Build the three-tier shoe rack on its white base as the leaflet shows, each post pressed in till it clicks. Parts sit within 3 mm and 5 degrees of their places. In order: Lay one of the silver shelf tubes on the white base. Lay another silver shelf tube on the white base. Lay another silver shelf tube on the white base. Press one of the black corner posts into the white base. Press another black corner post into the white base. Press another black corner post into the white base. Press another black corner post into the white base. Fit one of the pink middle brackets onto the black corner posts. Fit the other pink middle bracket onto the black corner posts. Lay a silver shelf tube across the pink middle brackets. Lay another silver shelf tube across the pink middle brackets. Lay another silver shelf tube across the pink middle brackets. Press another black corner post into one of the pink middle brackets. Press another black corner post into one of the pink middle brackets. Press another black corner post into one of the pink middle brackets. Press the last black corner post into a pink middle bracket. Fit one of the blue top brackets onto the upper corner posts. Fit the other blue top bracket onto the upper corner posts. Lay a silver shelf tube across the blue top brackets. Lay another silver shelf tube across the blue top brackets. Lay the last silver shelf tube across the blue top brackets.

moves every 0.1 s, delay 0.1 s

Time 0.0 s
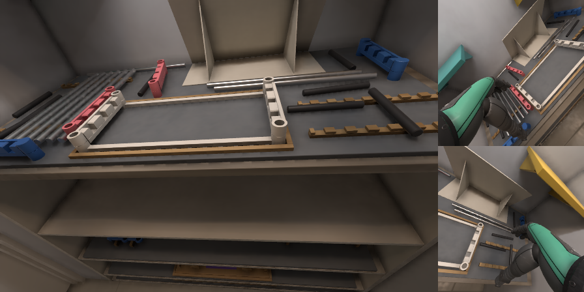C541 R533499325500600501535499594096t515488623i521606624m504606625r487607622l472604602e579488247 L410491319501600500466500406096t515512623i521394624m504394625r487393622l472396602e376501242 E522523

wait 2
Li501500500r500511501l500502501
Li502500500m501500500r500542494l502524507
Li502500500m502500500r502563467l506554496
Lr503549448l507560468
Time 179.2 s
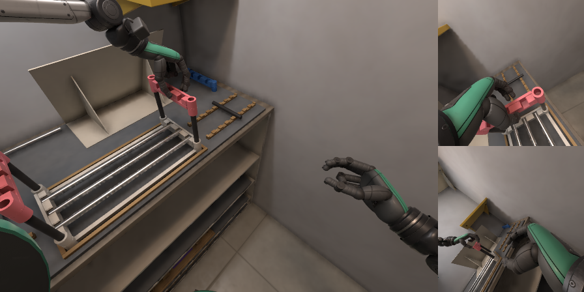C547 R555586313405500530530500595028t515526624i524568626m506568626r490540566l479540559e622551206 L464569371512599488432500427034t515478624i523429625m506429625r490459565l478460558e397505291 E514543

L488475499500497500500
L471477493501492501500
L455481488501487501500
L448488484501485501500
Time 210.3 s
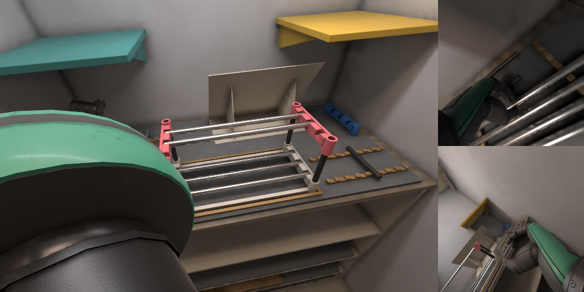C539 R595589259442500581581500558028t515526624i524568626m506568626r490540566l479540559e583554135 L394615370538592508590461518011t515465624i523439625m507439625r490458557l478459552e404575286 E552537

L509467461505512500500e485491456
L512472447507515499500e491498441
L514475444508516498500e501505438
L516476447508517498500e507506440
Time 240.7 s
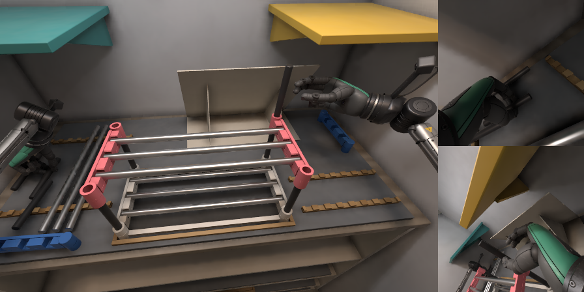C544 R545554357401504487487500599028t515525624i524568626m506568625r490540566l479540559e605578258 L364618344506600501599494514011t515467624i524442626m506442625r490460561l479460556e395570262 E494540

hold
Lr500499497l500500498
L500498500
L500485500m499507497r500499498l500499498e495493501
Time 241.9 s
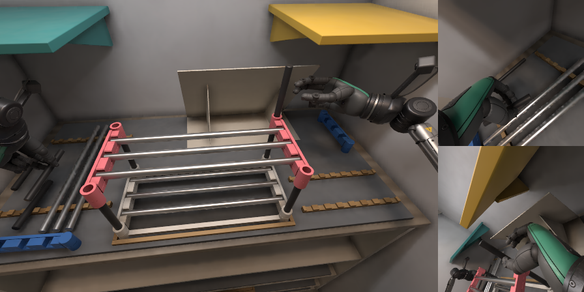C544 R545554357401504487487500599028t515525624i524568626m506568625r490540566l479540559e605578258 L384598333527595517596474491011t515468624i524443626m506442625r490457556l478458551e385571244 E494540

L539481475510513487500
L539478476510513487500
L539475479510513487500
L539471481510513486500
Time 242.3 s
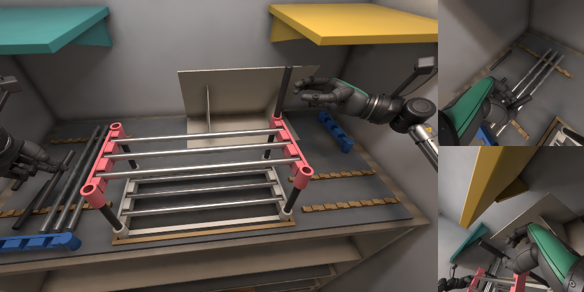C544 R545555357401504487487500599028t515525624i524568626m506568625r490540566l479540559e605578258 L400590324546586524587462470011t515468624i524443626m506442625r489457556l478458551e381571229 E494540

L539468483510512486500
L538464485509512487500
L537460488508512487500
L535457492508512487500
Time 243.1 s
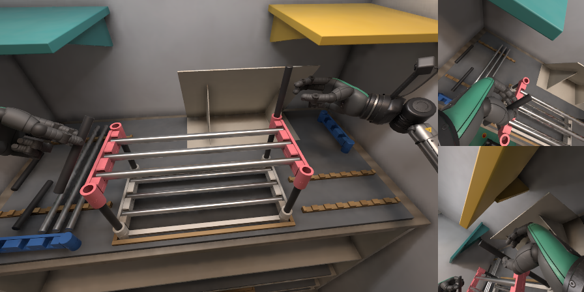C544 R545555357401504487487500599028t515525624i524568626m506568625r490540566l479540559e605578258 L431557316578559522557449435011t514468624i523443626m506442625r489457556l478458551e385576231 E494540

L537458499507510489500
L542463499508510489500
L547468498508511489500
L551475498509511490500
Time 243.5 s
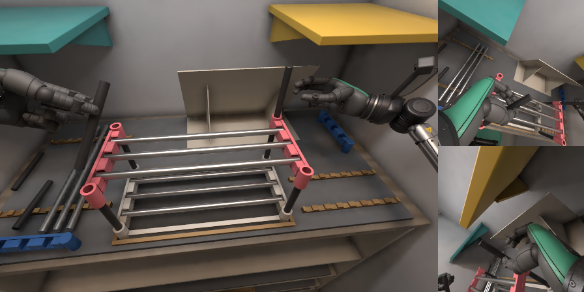C544 R545555357401504487487500599028t515525624i524568626m506568625r490540566l479540559e605578258 L445542316587547516541449425011t514468624i523443626m506442625r489457556l478458551e387574243 E494540

L553481497510510490500
L555487497510509490500
L556491496510509490500
L557496496510509490500
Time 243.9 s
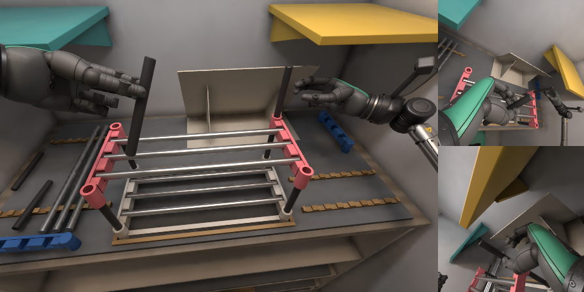C544 R545555357401504487487500599028t515525624i524568626m506568625r490540566l479540559e605578258 L469532315595531507521456413011t514468624i523443626m506442625r489457556l478458551e393576253 E494540

L557500496510508491500
L557504497510508491500
L557506497511508492500
L558508496511507492500
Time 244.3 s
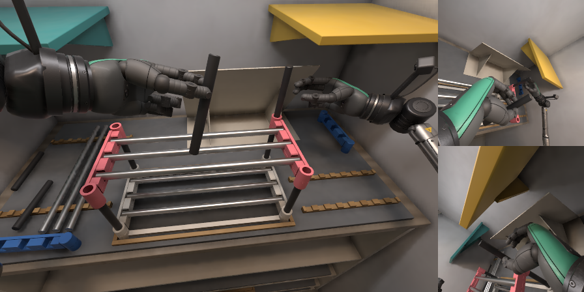C544 R545555357401504487487500599028t515525624i524568626m506568625r490540566l479540559e605578258 L493532313598519499505467406011t514468624i523443626m506442625r489457556l478458551e404582259 E494540

L558509496510507492500
L558509496510507491500
L557510497510508491500
L557511497510508491500
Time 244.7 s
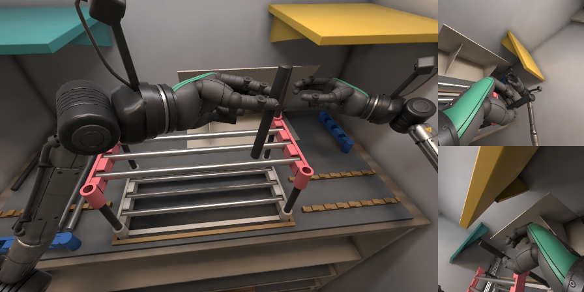C544 R545555357401504487487500599028t515525624i524568626m506568625r490540566l479540559e605578258 L516534312599509490492482402011t514468624i523443626m506442625r489457556l478458551e417588260 E494540

L554512498510508492500e528509500
L541516498509507493500e514506499
L525519500507505494500e502504496
L510516501504503496500
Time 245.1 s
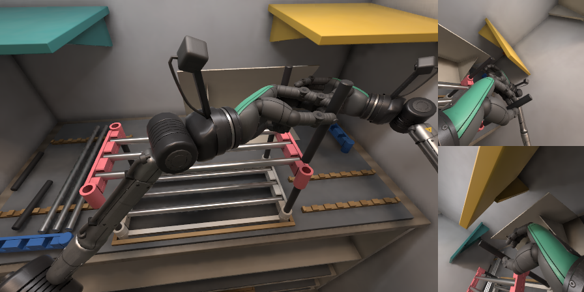C544 R545555356401504487487500599028t515525624i524568626m506568625r490540566l479540559e605578258 L535539310598500480480496402011t514468624i523443626m506442625r489457556l478458551e427592261 E494540

hold
hold
hold
hold
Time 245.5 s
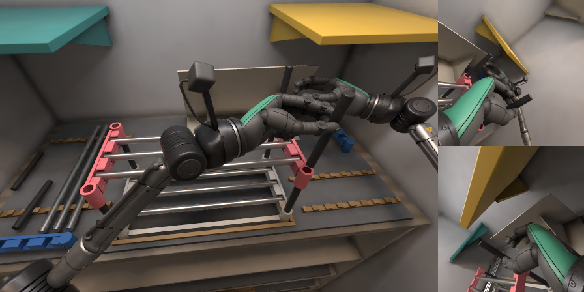C544 R545554357401504487487500599028t515525624i524568626m506568625r490540566l479540559e605578258 L537542311598498478478499402011t514468624i523443626m506442625r489457556l478458551e427592260 E494540

L499504502498500499500
L498508503496500499500
L498509503
L499507501
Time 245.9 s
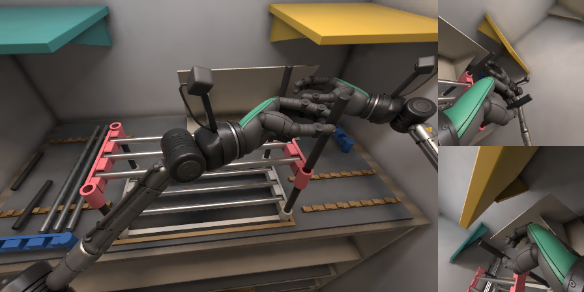C544 R545554357401504487487500599028t515525624i524568626m506568625r490540566l479540559e605578258 L537544311598497478478496403011t514468624i523443626m506442625r489457556l478458551e426593259 E494540

L500505500
L500504500
L500503500
L500503500
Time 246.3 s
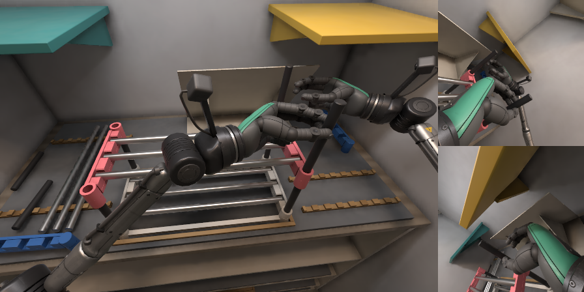C544 R545554357401504487487500599028t515525624i524568626m506568625r490540566l479540559e605578258 L536546312598497478478496403011t514468624i523443626m506442625r489457556l478458551e426593258 E494540

hold
hold
hold
L500503499t504469487i497517493m499513494r500501501l501500501
L500506499t507453471i495526486m499522487
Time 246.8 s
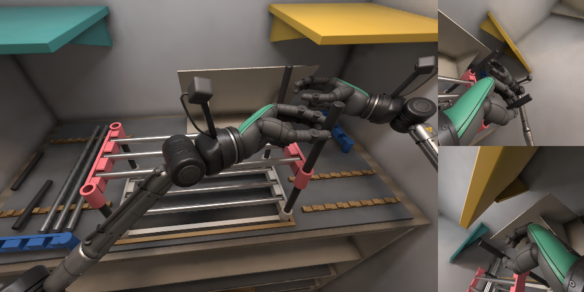C544 R545554357401504487487500599028t515525624i524568626m506568625r490540566l479540559e605578258 L536547312598497478478496403011t514468624i523443626m506442625r489457556l478458551e425593257 E494540

L500509500t509448463i494530483m499526484
L500511500t510447462i493531482m499527483r500499500
L500512500t510448463r500499499l500500499
L500512500
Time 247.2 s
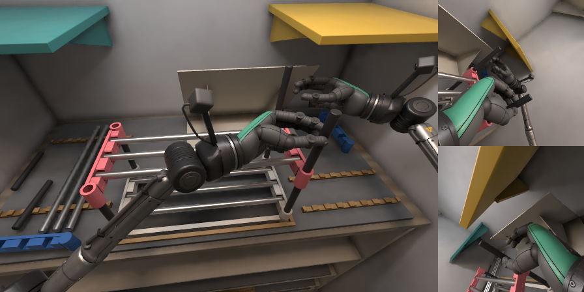C544 R545554357401504487487500599028t515525624i524568626m506568625r490540566l479540559e605578258 L537551311598497478478496403008t514466624i524443626m506442625r490457557l478458552e425594256 E494540

L500512501
L500514501
L501515501
L501516501
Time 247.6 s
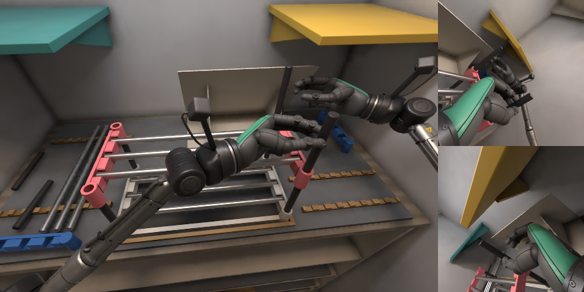C544 R545554357401504487487500599028t515525624i524568626m506568625r490540566l479540559e605578258 L536552312597495478478497402008t517465624i525443626m507442625r490457556l478458551e424594255 E494540

L502516501
hold
L502512501
L501508501
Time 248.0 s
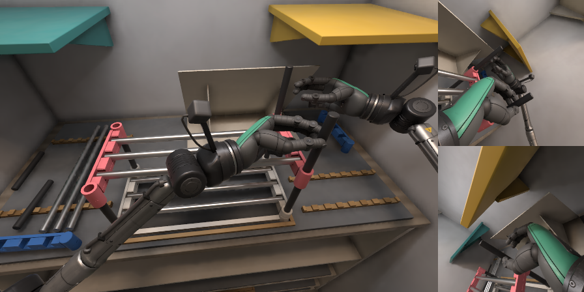C544 R545554357401504487487500599028t515525624i524568626m506568625r490540566l479540559e605578258 L536552312597494478478498402008t518465624i525442626m507442625r490457556l478458551e424595255 E494540

L501504501
L501502501
hold
L501503501
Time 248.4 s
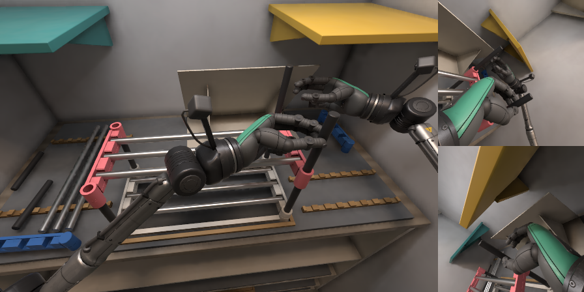C544 R545554357401504487487500599028t515525624i524568626m506568625r490540566l479540559e605578258 L536551311598496478478497402008t516465624i525443626m507442625r490457556l478458551e424594255 E494540

hold
hold
hold
L500500500500500500500
hold
hold
hold
L500500500t509448462i492531483m498528482
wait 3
Lt506459478i494523489m499520489
Lt501487496i498507498m500506498
Lt500501500i500499500m500499500
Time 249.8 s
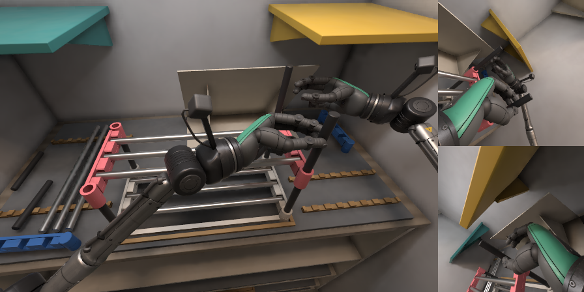C544 R545554357401504487487500599028t515525624i524568626m506568625r490540566l479540559e605578258 L536551311598496478478497402009t516466624i525443626m506442625r490457556l478458551e424594255 E494540

Li500499500
Lt500501499i500498499m500498499
Lt500501499i500498499
Lt500504500i500493500m500494500r500501502l500501501
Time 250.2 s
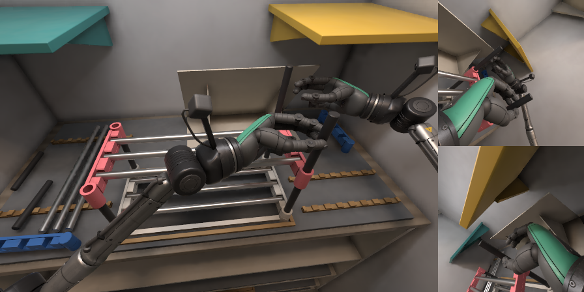C544 R545554357401504487487500599028t515525624i524568626m506568625r490540566l479540559e605578258 L536551311598496478478496402014t516469624i525440626m506440625r490457556l478458551e424594255 E494540

Lt500507500i499491500m500491500r500502504l500502504
Lt500505501i499494500m500494501r500503505l501503504
Lm500498500r500501506l501501505
Lt499500500
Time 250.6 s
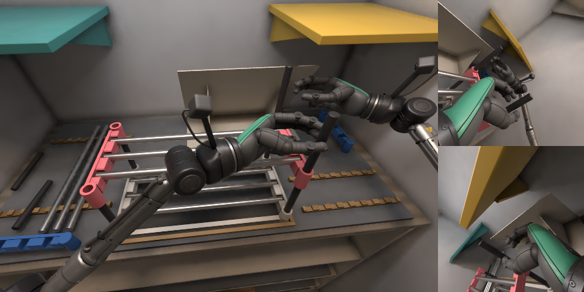C544 R545554357401504487487500599028t515525624i524568626m506568625r490540566l479540559e605578258 L536551311598496478478496402028t516475624i524432626m506432625r490460561l478461555e424594255 E494540

Lr500500504l500499503
L497499500499499501500r500500502l500500502
L485497503497497503500r500500502
L471495506495495506500r500500501
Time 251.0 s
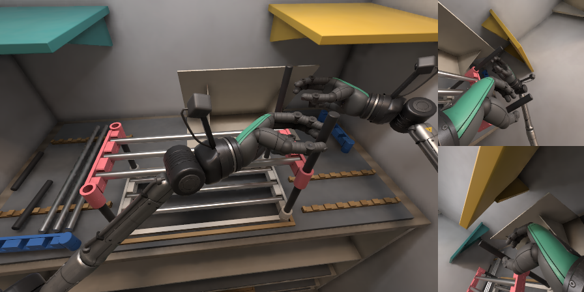C544 R545554357401504487487500599028t515525624i524568626m506568625r490540566l479540559e605578258 L536551311598496479479496402028t515475624i524432626m506432625r490460565l478460558e424595255 E494540

L459493508493492509500l501500501
L452491508491490511500
L447491507490489512500
L444491507489490512500
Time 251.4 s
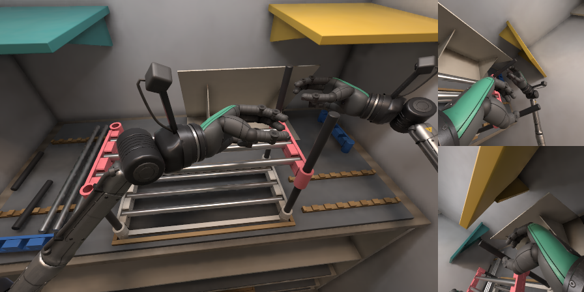C544 R545554357401504487487500599028t515525624i524568626m506568625r490540566l479540559e605578258 L521549314599506489490485402028t515475624i524432626m506432625r490460566l479461560e417593253 E494540

L443491507489490512500
L443491507490490512500
L443492507490491512500
L443493507490491511500e466473497
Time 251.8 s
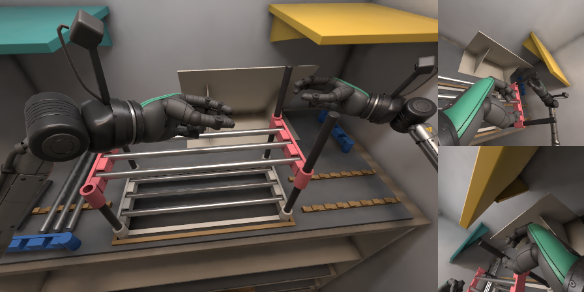C544 R545554357401504487487500599028t515525624i524568626m506568625r490540566l479540559e605578258 L496546317597523502510468406028t515475624i524432626m506432625r490460566l479461560e403585253 E494540

L443496506490490511500
L442499505490490511500
L443504503490490511500
L443508502491490512500
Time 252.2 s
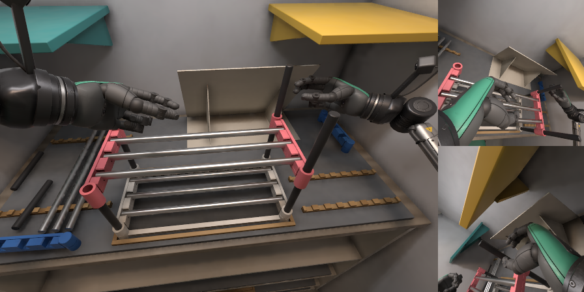C544 R545554356401504487487500599028t515525624i524568626m506568625r490540566l479540559e605578258 L472546320592538511528458414028t515475624i524432626m506432625r490460566l479461560e391575249 E494540

L445513500491489512500
L446517498492489511500
L448523496492489510500
L449526495493489510500
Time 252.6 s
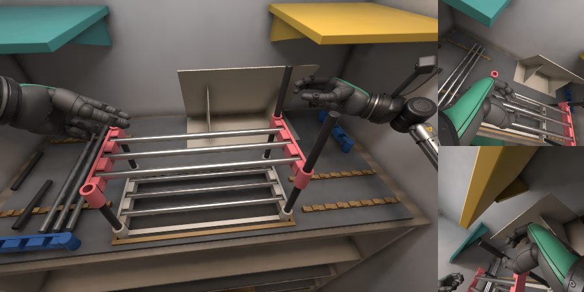C544 R545554356401504487487500599028t515525624i524568626m506568625r490540566l479540559e605578258 L450552319583553519547454425028t515475624i524432626m506432625r490460566l479461560e381568239 E494540

L452529494493489511500e492497467
L454532493494489511500
L455533494494489510500
L454534496494489510500
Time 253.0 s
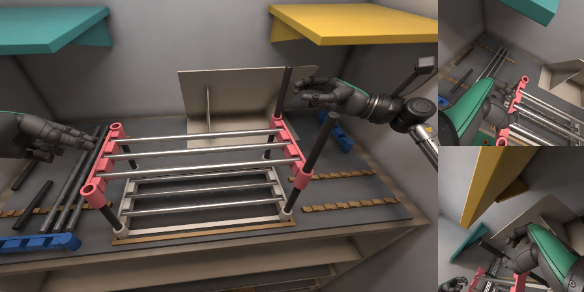C544 R545555357401504487487500599028t515525624i524568626m506568625r490540566l479540559e605578258 L430565316571566525564455438028t515475624i524432626m506432625r490460566l479461560e378567226 E494540

L453532500493489511500
L452531503492489512500
L452529507492488512500
L452528511492488512500
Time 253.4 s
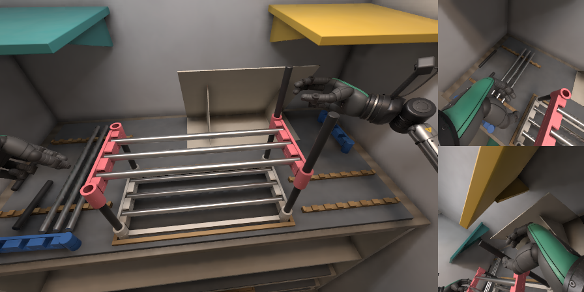C544 R545555357401504487487500599028t515525624i524568626m506568625r490540566l479540559e605578258 L410578316556578527579460453028t515475624i524432626m506432625r490460566l479461560e378567218 E494540

L452525515492487512500
L452523518491487513500
L452520521490487513500
L452518525490488513500
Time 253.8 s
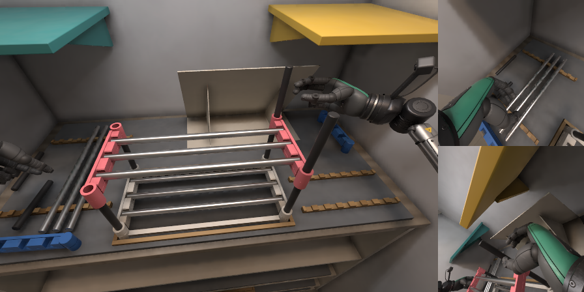C544 R545555357401504487487500599028t515525624i524568626m506568625r490540566l479540559e605578258 L390589322538589524591469472028t515475624i524432626m506432625r490460566l479461560e375560221 E494540

L452517528491488513500
L454517529491488513500
L455516530490487513500
L455516531490487514500
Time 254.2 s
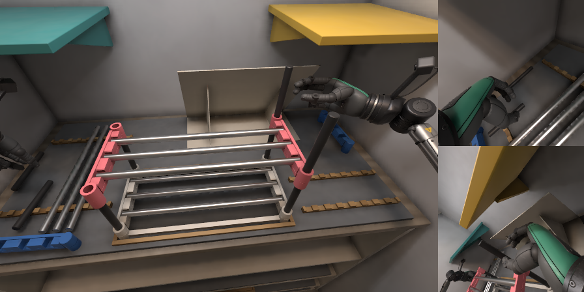C544 R545555357401504487487500599028t515525624i524568626m506568625r490540566l479540559e605578258 L369596332518597516598483492028t515475624i524432626m506432625r490460566l479461560e377562236 E494540

L456517531490488514500
L459519529491489513500
L470521522493491511500
L482521514495494508500
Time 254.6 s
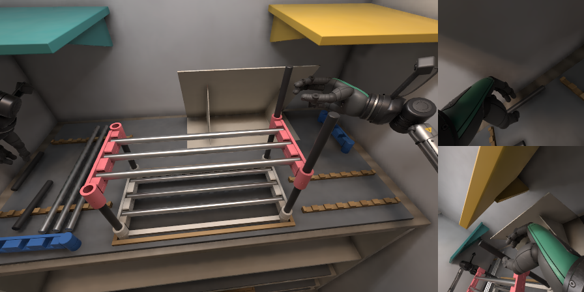C544 R545555357401504487487500599028t515525624i524568626m506568625r490540566l479540559e605578258 L351604342500600503600500509028t515475624i524432626m506432625r490460566l479461560e386563256 E494540

L493514507498497505500
L498505503500499502500
hold
hold
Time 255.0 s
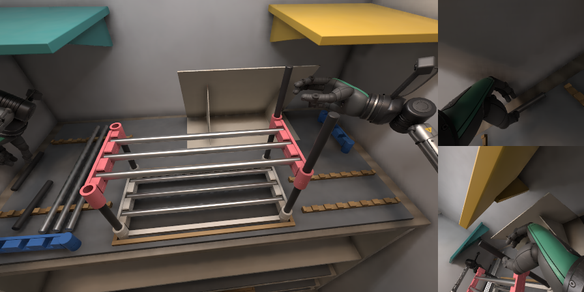C544 R545555357401504487487500599028t515525624i524568626m506568625r490540566l479540559e605578258 L347609345495600499599505513028t515475624i524432626m506432625r490460566l479461560e392562264 E494540

hold
hold
L501506501t500498500i500503499m500503500
L500513502t501495499i499504499m500502499
L500518502t502477493i498512497m500510496r500500498l500500498
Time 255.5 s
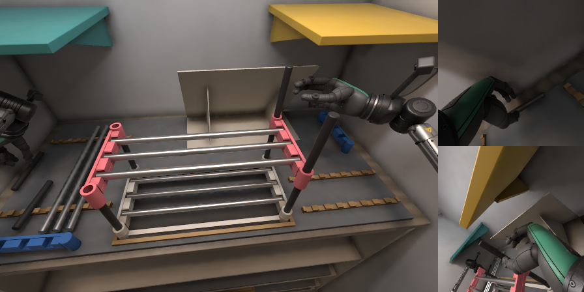C544 R545555357401504487487500599028t515525624i524568626m506568625r490540566l479540559e605578258 L347610345495600499599505513026t515474624i524433625m506433625r490460566l479461560e392562264 E494540

L500518502t500499500i500499500m500500501r500501500l500501500
L500516501t501487496i499506498m500507498r500500499l500500499
L500513500t499510503i501495501m500496502r500500501l500500501
L500508500i501497501
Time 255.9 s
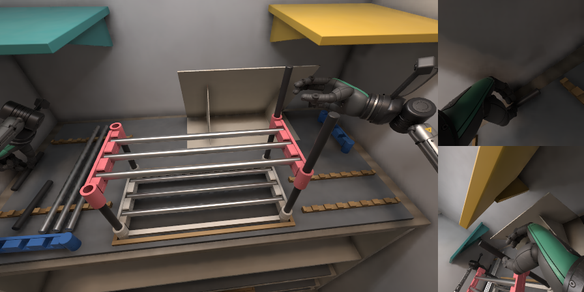C544 R545555357401504487487500599028t515525624i524568626m506568625r490540566l479540559e605578258 L347617346495600499599505513010t516463622i523438624m506438624r490460565l479461559e394564266 E494540

Lt499512503i501495502m500495502
Lt500505502
Lt500503501
Li500501500
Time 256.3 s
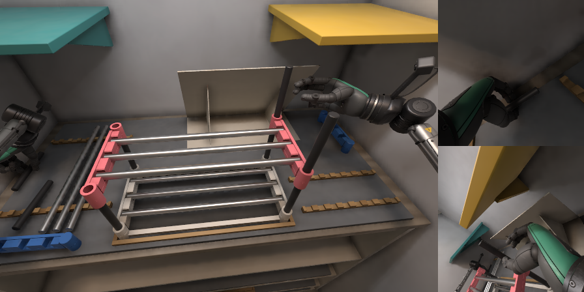C544 R545555357401504487487500599028t515525624i524568626m506568625r490540566l479540559e605578258 L347619346495600499599505513021t515470624i524435625m506435625r490460566l478461560e395564266 E494540

Lt500495500i500505500m500505500
Lt500496500i500505500
Lt500495500i500506500m500505500
Lt500498500i500506500m500505500
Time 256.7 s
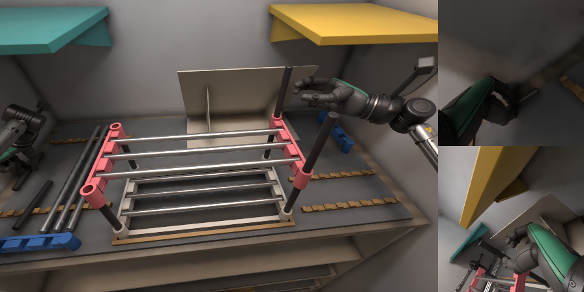C544 R545555357401504487487500599028t515525624i524568626m506568625r490540566l479540559e605578258 L347619346495600499599505513014t515468624i524439626m506439625r490460566l478461560e395564266 E494540

Lt501497499i499502499m500501499
Lt501490497i499504498m500503498r500500498l501500498
Lt502483494i498506497m500506496r500500497
Lt502482494i499508497m500507497r500500497l501500497
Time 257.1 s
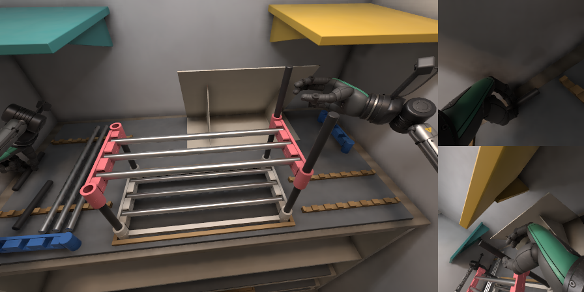C544 R545555357401504487487500599028t515525624i524568626m506568625r490540566l479540559e605578258 L347619346495600499599505513012t515467624i524440625m506440625r490460565l479461558e395564266 E494540

Lm499508497r500500497
Lr500500497l501500497
Lr500500497
Lr500500497l500500498
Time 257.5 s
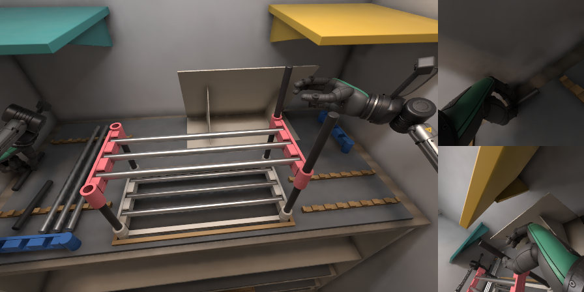C544 R545555357401504487487500599028t515525624i524568626m506568625r490540566l479540559e605578258 L347619346495600499599505513011t515466624i524441625m506440625r490460561l479461555e395564266 E494540

Lr500499497l500500498
L500497499
L500484499501501499500m500507497r500499498l500499498
L502470499503503498500
